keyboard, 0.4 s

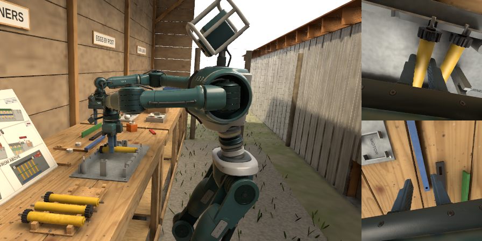R -413 319 1378, 0 100 -5, -100 0 2, 34. L -276 373 1110, 6 100 -1, 8 0 100, 22. Base. Camera 421, 1 20 98, 100 -6 0

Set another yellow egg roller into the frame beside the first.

L> a1 f12 s1 j3 x22
